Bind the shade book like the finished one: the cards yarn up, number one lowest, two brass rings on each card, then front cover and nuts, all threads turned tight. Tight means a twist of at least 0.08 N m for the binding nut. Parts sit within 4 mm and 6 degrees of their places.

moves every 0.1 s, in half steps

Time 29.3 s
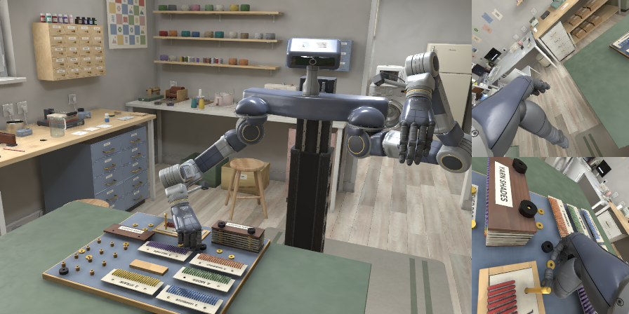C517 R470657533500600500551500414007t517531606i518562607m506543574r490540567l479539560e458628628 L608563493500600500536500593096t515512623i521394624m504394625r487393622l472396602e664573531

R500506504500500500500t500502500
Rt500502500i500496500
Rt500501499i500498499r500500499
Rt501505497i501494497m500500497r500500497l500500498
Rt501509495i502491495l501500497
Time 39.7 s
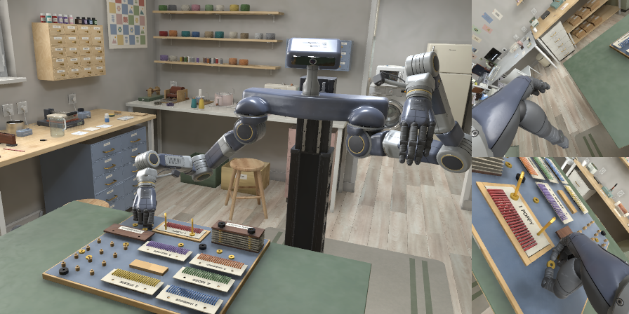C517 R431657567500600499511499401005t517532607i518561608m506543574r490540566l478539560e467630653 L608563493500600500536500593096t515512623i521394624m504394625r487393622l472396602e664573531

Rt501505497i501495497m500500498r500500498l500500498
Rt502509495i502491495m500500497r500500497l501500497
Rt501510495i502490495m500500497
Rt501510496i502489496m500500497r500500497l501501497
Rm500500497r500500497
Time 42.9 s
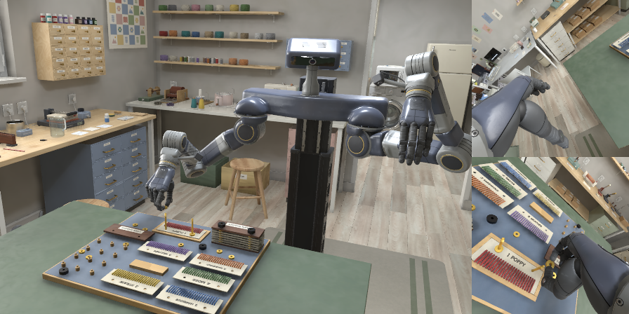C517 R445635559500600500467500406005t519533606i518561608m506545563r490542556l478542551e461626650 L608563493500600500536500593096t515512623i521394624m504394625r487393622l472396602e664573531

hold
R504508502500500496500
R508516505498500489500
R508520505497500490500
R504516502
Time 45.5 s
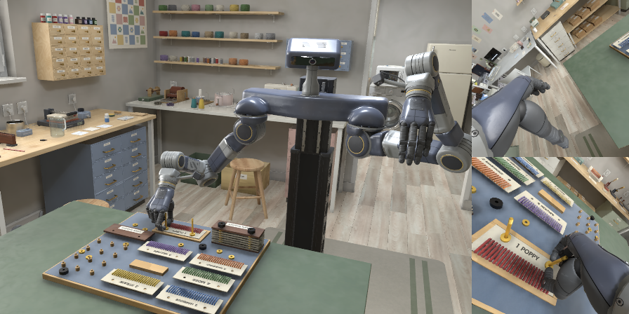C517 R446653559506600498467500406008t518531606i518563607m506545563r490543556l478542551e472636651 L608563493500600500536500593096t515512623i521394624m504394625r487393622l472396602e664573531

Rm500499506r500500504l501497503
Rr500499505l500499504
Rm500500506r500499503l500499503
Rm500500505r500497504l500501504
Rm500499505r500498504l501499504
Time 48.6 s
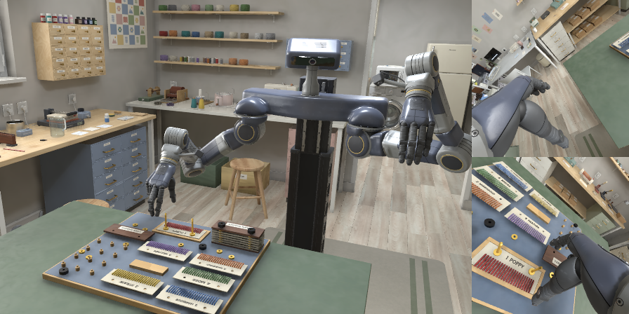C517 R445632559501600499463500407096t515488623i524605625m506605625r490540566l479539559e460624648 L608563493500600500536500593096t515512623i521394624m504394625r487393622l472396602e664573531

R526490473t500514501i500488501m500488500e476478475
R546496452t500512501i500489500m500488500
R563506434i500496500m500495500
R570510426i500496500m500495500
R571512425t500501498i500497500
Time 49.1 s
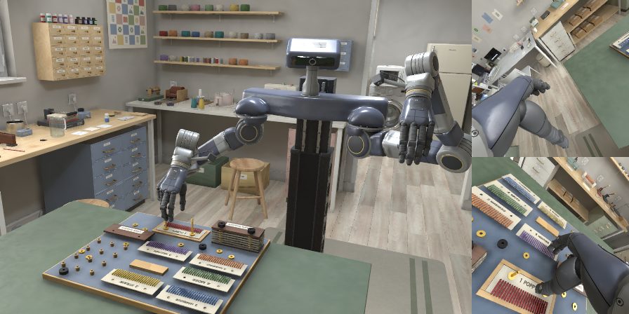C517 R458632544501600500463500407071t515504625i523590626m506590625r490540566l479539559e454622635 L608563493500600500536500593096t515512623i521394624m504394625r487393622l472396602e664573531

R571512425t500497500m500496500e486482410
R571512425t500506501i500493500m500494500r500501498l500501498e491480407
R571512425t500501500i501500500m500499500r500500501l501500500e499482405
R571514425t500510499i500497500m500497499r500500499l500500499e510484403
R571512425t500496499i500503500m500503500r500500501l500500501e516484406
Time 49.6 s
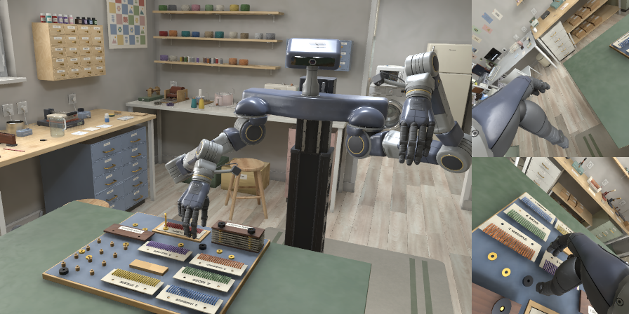C517 R478635523500600500463500407063t515507625i524586626m506585625r490540565l479539559e453618610 L608563493500600500536500593096t515512623i521394624m504394625r487393622l472396602e664573531

R571514425t500498500i499500500m500501500l500500501e523484409
R567522429t500496500i500502500m500503501r500500501
R561530438
R539536460m500501500
R518538483
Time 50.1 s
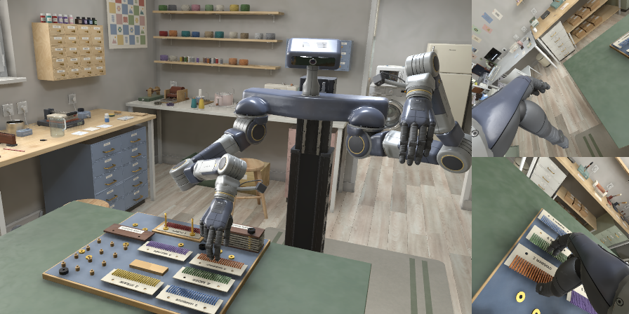C517 R494641505500600500463500407067t515505625i524587626m506588626r490540566l478539560e460617591 L608563493500600500536500593096t515512623i521394624m504394625r487393622l472396602e664573531

R503526498
hold
R499500503500500500500
hold
R499504503
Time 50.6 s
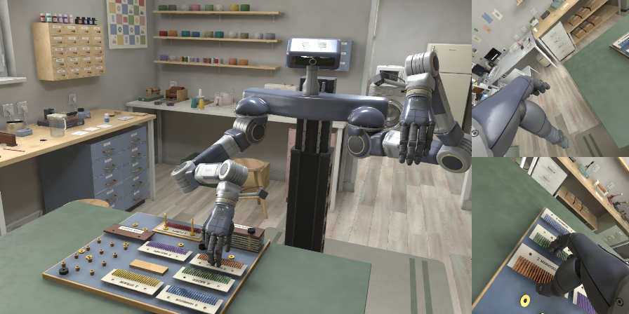C517 R495644504500600500463500407067t515506625i524587626m506588625r490540566l478539560e461618591 L608563493500600500536500593096t515512623i521394624m504394625r487393622l472396602e664573531

R498514501
R498524501
R499526503e500504504
R499522503e499502503
R498516501e500502500
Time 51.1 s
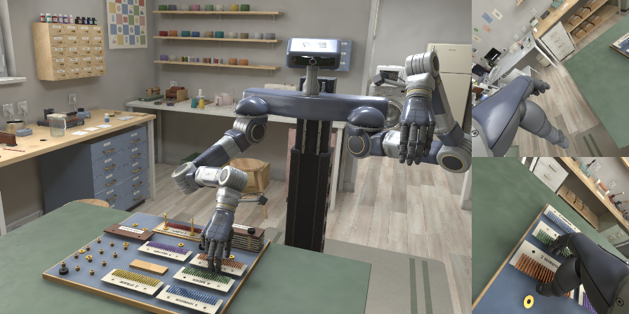C517 R495649504500600500463500407067t515506625i524587626m506588625r490540566l478539560e461620592 L608563493500600500536500593096t515512623i521394624m504394625r487393622l472396602e664573531

R498512501
R499508503
hold
hold
Rt500502500i500497500m500496500
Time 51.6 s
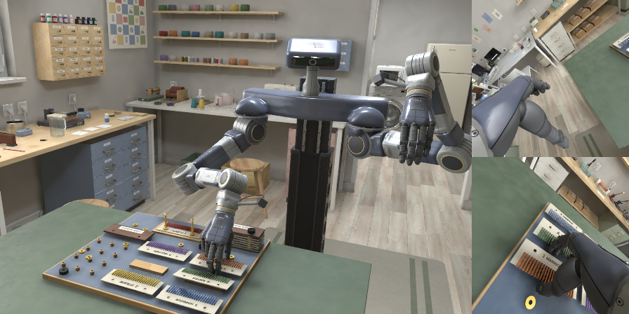C517 R495651504500600500463500407067t515506625i524587626m506588625r490540566l478539560e462621592 L608563493500600500536500593096t515512623i521394624m504394625r487393622l472396602e664573531

Rt500503500i500496500m500495500
Ri500496500m500495500
Rt500503500i500496500m500495500
Rt500503500i500496500
Rt500503500
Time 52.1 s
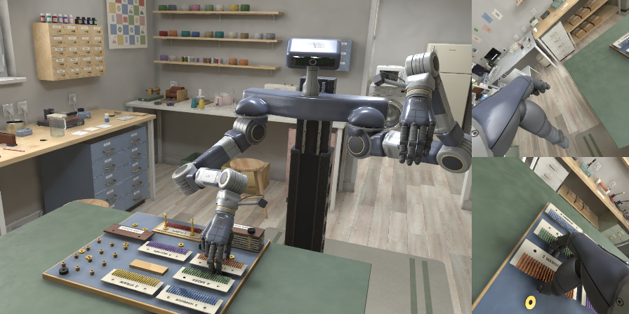C517 R495651504500600500463500407057t515509625i524581626m506581625r490540566l478539560e462621592 L608563493500600500536500593096t515512623i521394624m504394625r487393622l472396602e664573531

Rt500499500
Rt500503500m500498500l500500499
Rt500507499i500497499m500496499r500500497l501500497
Rm500497499
Rt500508499i500496499m500495499r500500497
Ri500496500r500500497l501500498
Rl500500498
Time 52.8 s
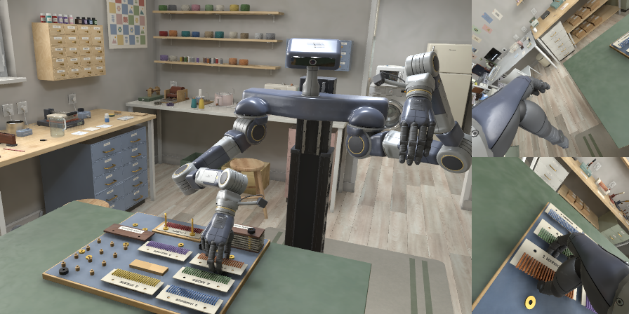C517 R495651504500600500463500407054t515510624i524580625m506579625r490540562l479539556e462621592 L608563493500600500536500593096t515512623i521394624m504394625r487393622l472396602e664573531

Rr500500497l500500498
Rr500501497l500501498
R498500501
hold
R499500503r500501499l500501499
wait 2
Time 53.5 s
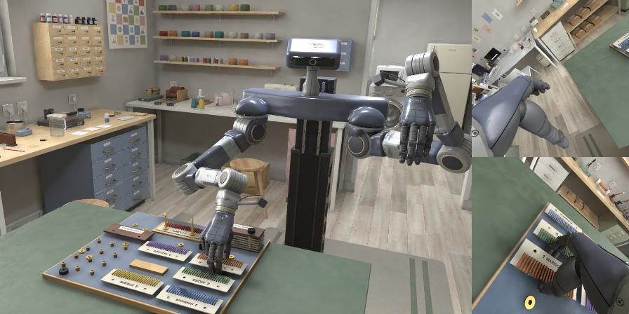C517 R494651504500600500463500407054t515510624i524579625m506579625r490541558l478541553e462621592 L608563493500600500536500593096t515512623i521394624m504394625r487393622l472396602e664573531

R499494503r499501499
R499486503
R498480504
R492480510
R476480526
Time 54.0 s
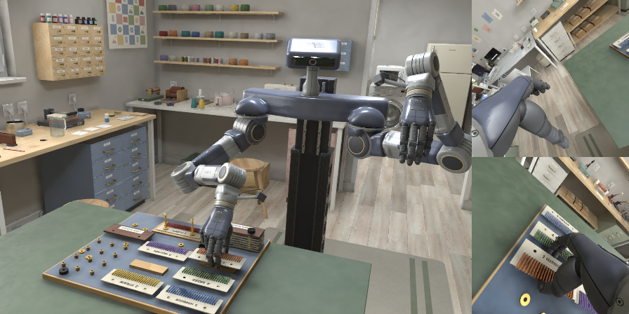C517 R493646505500600500463500407054t515510624i524579625m506579625r490542558l478541553e461619592 L608563493500600500536500593096t515512623i521394624m504394625r487393622l472396602e664573531

R460478545
R445478561e470496560
R437478570e469496572
R435480574e475500578
R435480571e481502577
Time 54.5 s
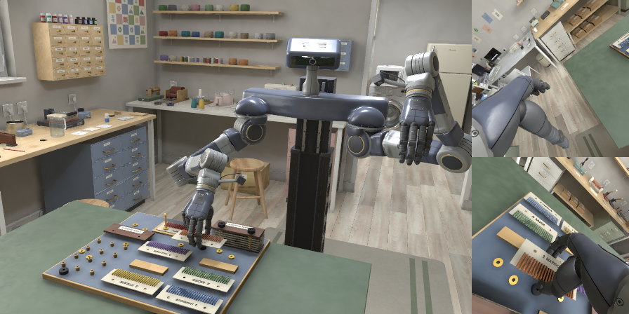C517 R477640522500600499463500407054t515510624i524579625m506579625r490542558l478541553e454620610 L608563493500600500536500593096t515512623i521394624m504394625r487393622l472396602e664573531

R435480571e485500576
R435480571e490498576
R437480570e495496573
R440482567e501496567
R454486551e502496550
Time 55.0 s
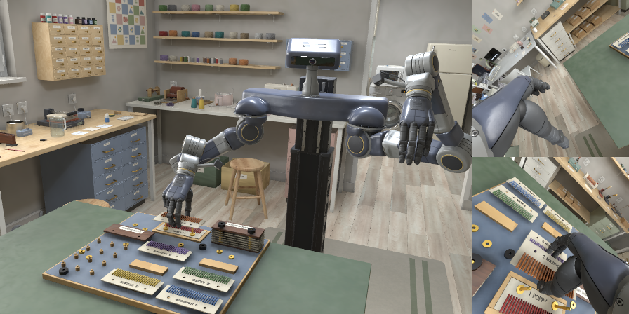C517 R460634541500600499463500407054t515510624i524579625m506579625r490542558l478541553e453621632 L608563493500600500536500593096t515512623i521394624m504394625r487393622l472396602e664573531

R469492535e500494531
R485496518
Rt501508500i499496500l500500499
hold
hold
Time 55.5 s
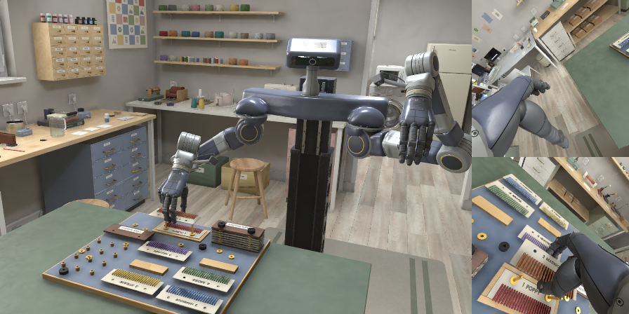C517 R458633544500600500463500407054t515510624i523579625m506579625r489542557l478541552e453620636 L608563493500600500536500593096t515512623i521394624m504394625r487393622l472396602e664573531

hold
R504504514
R508504528
R512506544
R515508552500498500500
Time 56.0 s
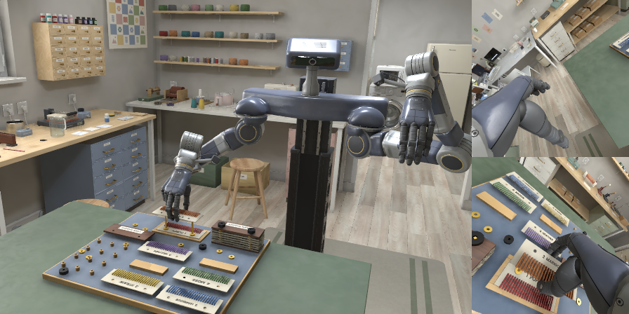C517 R460634551500600500463500407054t516510624i523579625m506579625r489542557l478541552e456623641 L608563493500600500536500593096t515512623i521394624m504394625r487393622l472396602e664573531

R513506546
R511506533
R506508517
R501512506
R501512502
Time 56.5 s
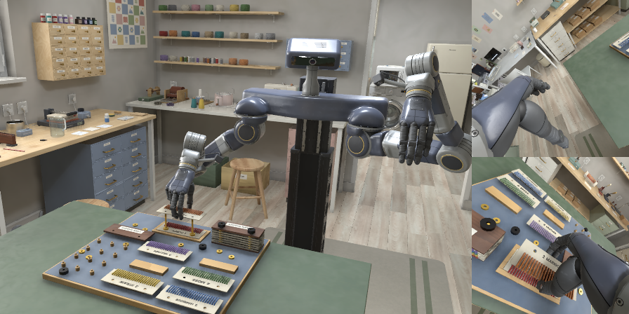C517 R462636556500600500464500407054t516510624i523579625m506579625r489542557l478541552e460626647 L608563493500600500536500593096t515512623i521394624m504394625r487393622l472396602e664573531

R499510503
R500506500
R500504500
R503504501
R502504503
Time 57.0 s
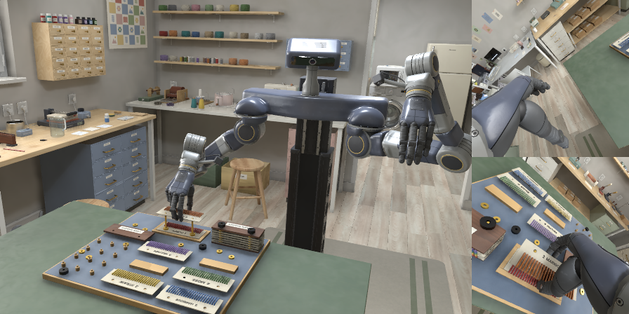C517 R462637556500600500464500407054t516510624i523579625m506579625r489542557l478541552e461627647 L608563493500600500536500593096t515512623i521394624m504394625r487393622l472396602e664573531

hold
R500502504
R498504504
hold
R501506502
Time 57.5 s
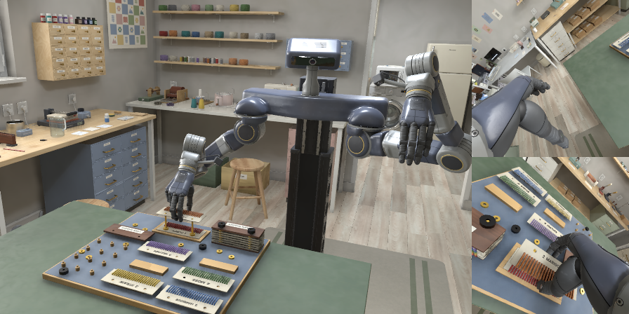C517 R461638557500600500464500407054t516510624i523579625m506579625r489542557l478541552e462627648 L608563493500600500536500593096t515512623i521394624m504394625r487393622l472396602e664573531

R503506501
R501504502e494492501
hold
Rt499508500
hold
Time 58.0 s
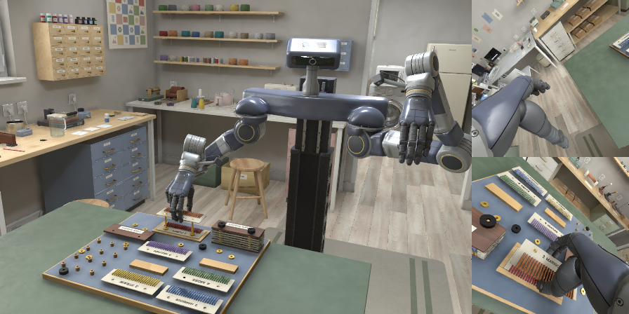C517 R461638557500600500464500407054t515510624i523579625m506579625r489542557l478541552e462627648 L608563493500600500536500593096t515512623i521394624m504394625r487393622l472396602e664573531

R501504502
R501506502
R501508502
R500508500
hold
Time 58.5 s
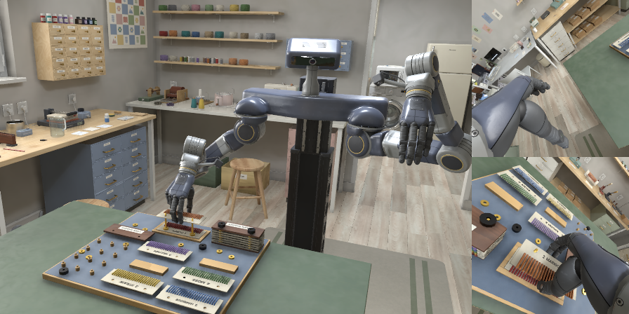C517 R461639556500600500464500407054t515510625i523579625m506579625r489542557l478541552e462628649 L608563493500600500536500593096t515512623i521394624m504394625r487393622l472396602e664573531

hold
R501502502
R502502503
hold
R500504504
hold
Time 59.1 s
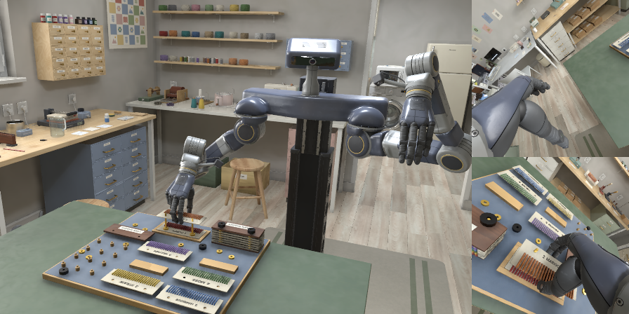C517 R462640557500600500464500407054t515510625i523579625m506579625r489542557l478541552e463628649 L608563493500600500536500593096t515512623i521394624m504394625r487393622l472396602e664573531

R500502504
R499502503
R498502501
hold
R501504502
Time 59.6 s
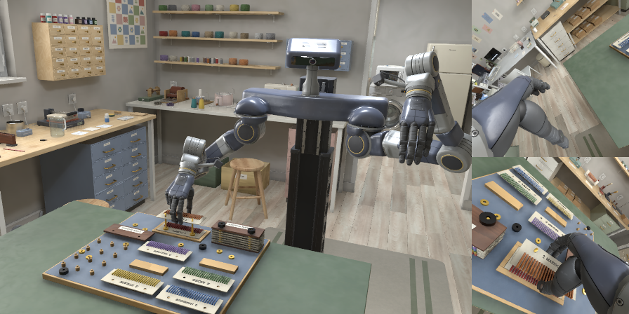C517 R461640556500600500464500407054t515510625i523579625m506579625r489542557l478541552e463628649 L608563493500600500536500593096t515512623i521394624m504394625r487393622l472396602e664573531

hold
R501504502
Rt501508499
hold
hold
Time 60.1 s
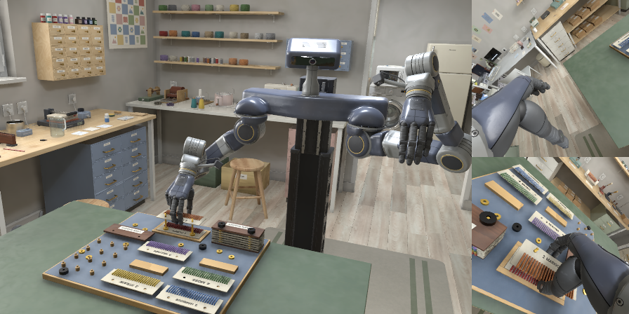C517 R461640556500600500464500407054t515510624i523579625m506579625r489542557l478541552e463628649 L608563493500600500536500593096t515512623i521394624m504394625r487393622l472396602e664573531

R501512502
R501522502
R499532503
R501538502
R501534502
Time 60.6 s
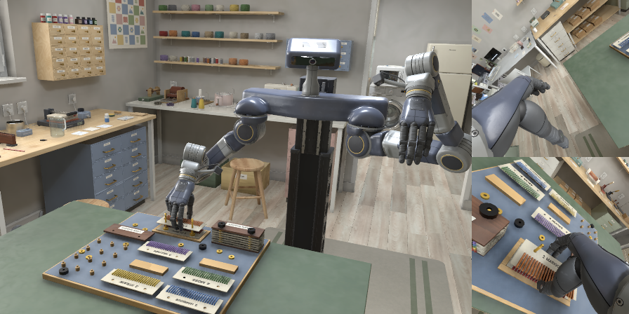C517 R461647556500600500464500407054t515510624i523579625m506579625r489542557l478541552e467632651 L608563493500600500536500593096t515512623i521394624m504394625r487393622l472396602e664573531

R501526502t500506500i500497500m500497500
R499514503t500502500i500499500m500499500
R499506503t500499500i500501500m500501500
Rt500498500i500502500m500502500
Rt500497500i500504500m500503500
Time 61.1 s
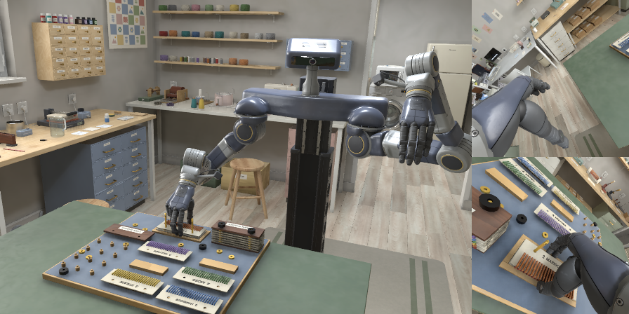C517 R461650557500600500464500407057t515509624i523581626m506581625r489542557l478541552e470634652 L608563493500600500536500593096t515512623i521394624m504394625r487393622l472396602e664573531

Rt500496500i500504500m500504500
Rt500497500i500506500m500506500r500498503l500500502
Rt500499500i500504500r501497504l500499503
Rr500499506
R501502502t500501500l501498504
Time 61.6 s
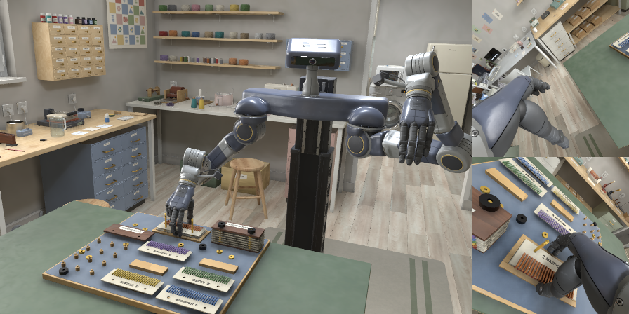C517 R461650557500600500464500407067t515505624i523587626m506587625r490539561l478540554e470634652 L608563493500600500536500593096t515512623i521394624m504394625r487393622l472396602e664573531

Rr500501503
Rr500500502l501499503
Rr500500502
Rl501500502
hold
R501498502i500501500m500501500
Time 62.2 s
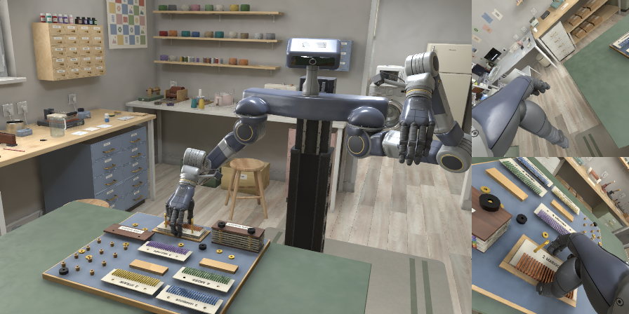C517 R461650556500600500464500407066t515506624i523587626m506587625r490540566l479539559e470634652 L608563493500600500536500593096t515512623i521394624m504394625r487393622l472396602e664573531

R501484502
R501468502
R501446502e457464484
R499430503e447452478
R499438503
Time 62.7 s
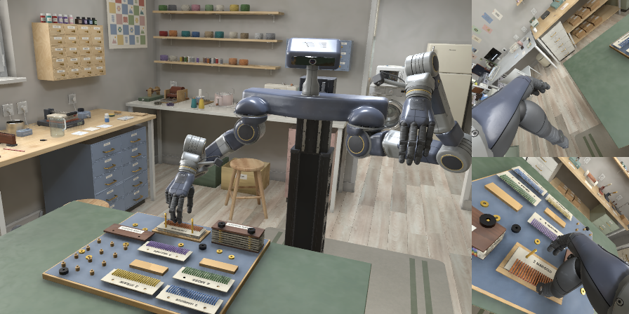C517 R461636557500600500464500407067t515506624i524588626m506588625r490540566l479539559e462627648 L608563493500600500536500593096t515512623i521394624m504394625r487393622l472396602e664573531

R501458502
R501478502
hold
hold
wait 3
Rt500498500i499503500m500495499
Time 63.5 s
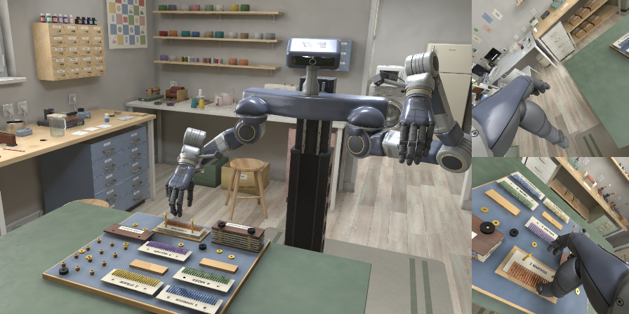C517 R461632557500600500464500407067t515506624i524588626m506588625r490540566l479539559e458624646 L608563493500600500536500593096t515512623i521394624m504394625r487393622l472396602e664573531

Rt500492501i497509501m499478490
Rt500486500i494512500m499463472
Rt500485499i494514498m500463459
Rt500489498i495508497m501478461
hold
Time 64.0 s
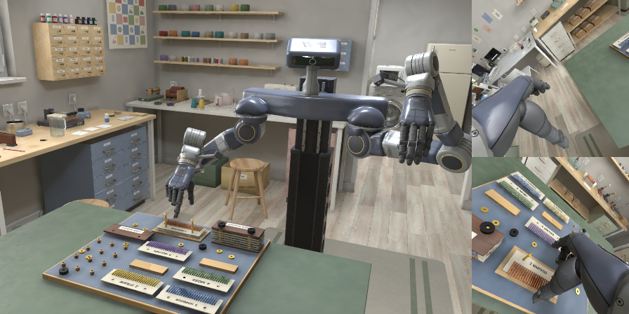C517 R461632557500600500464500407070t515489623i516603625m506544580r490540566l479539559e458624646 L608563493500600500536500593096t515512623i521394624m504394625r487393622l472396602e664573531

Rm501499491
Rm500500497
R503502501500498500500t500504501i499497500
R513502490500490500500t500512501i499489500
R523504477500482500500t500513501
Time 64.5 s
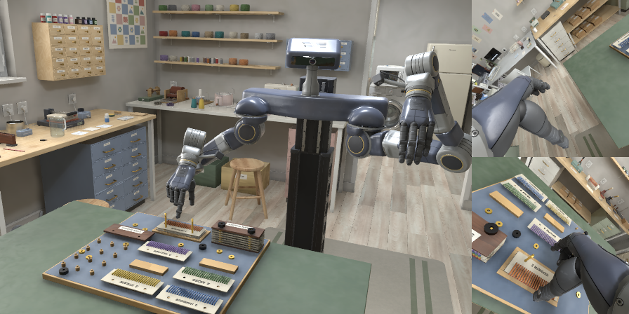C517 R463632555500600500469500405058t515495624i515593627m506544575r490540566l479539559e458624645 L608563493500600500536500593096t515512623i521394624m504394625r487393622l472396602e664573531

R533504466498474501500t500512499
R540504462498468501500t500510493i500493488
R544504460500466500500t500512486i501489482
R543504458500466500500t501511484i502490484e479482454
R543504458500466500500t501512488i501490492e482482455
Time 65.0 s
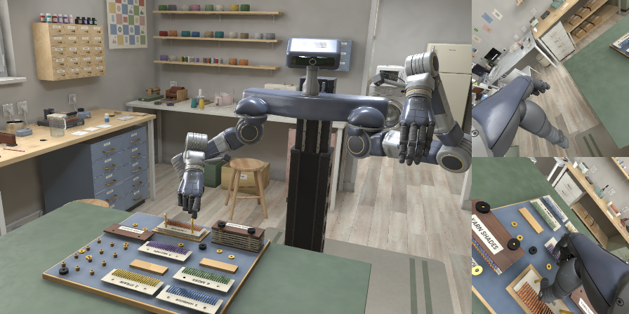C517 R474633543500600500499500400031t516514610i516578608m506544575r490540566l479539559e454622635 L608563493500600500536500593096t515512623i521394624m504394625r487393622l472396602e664573531

R544504460500466500500t501512494i501489498e486484453
R544504460499466498500t501510498i501495500e489486451
R543504458497468499500t501503500i501495500
R543502458498468501500
R542504461500468500500
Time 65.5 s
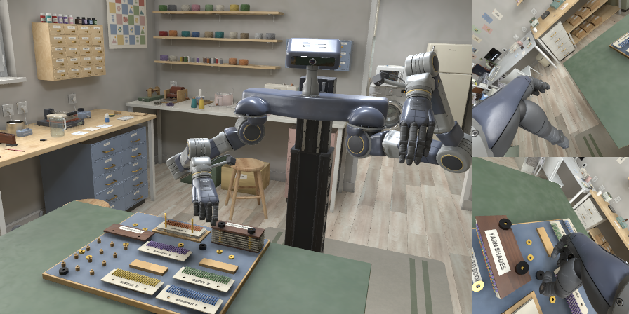C517 R486634531500600500530500405018t517523607i517568608m506544575r490540566l479539559e451618622 L608563493500600500536500593096t515512623i521394624m504394625r487393622l472396602e664573531

R537516464499470498500t500502500
R531530470499476498500
R519548484500486500500t500503500
R505560497t500500499i500497499m500500499e512524509
R499558503t500501500i500499500e510522517
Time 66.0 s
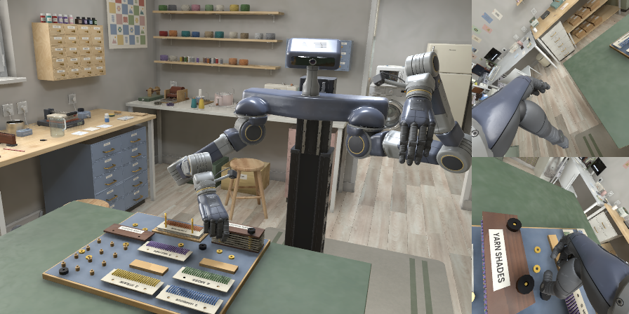C517 R491645526500600500544500410014t517526606i517566608m506543574r490540566l479539559e454621616 L608563493500600500536500593096t515512623i521394624m504394625r487393622l472396602e664573531

R500544504
R499524503498500501500t500501500i500501500
Rm500500501
R501502502
hold
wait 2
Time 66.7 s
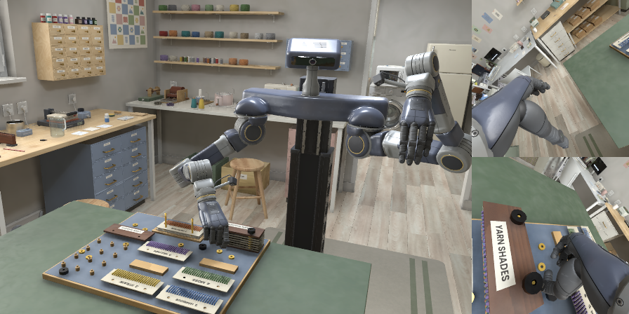C517 R491649526500600500544500410013t517527606i517567608m506543575r490540566l479539559e455624618 L608563493500600500536500593096t515512623i521394624m504394625r487393622l472396602e664573531

R505516504
R508530505
R506532506
R502526503
R499522503
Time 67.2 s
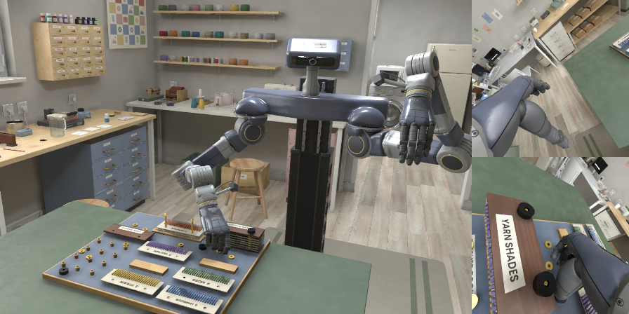C517 R492655526500600500544500410014t517527606i517567608m506543575r490540566l479539559e458628620 L608563493500600500536500593096t515512623i521394624m504394625r487393622l472396602e664573531

R499518503
hold
hold
Rt501504500i500497501
Ri500496501
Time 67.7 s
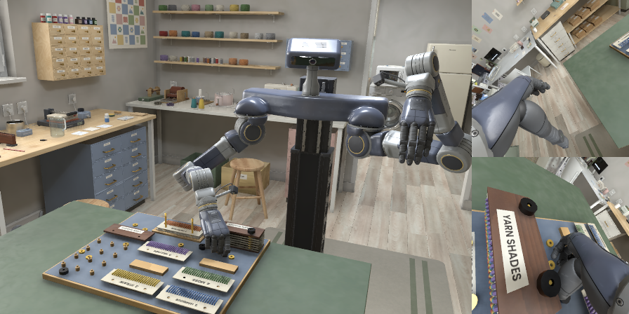C517 R492657526500600499544500410011t517528606i518566607m506543575r490540566l479539559e458628620 L608563493500600500536500593096t515512623i521394624m504394625r487393622l472396602e664573531

Ri500496501
R499506503t500503501i500496501
Ri501496501
Rt500502500i501496500
Rt500502500i501495500
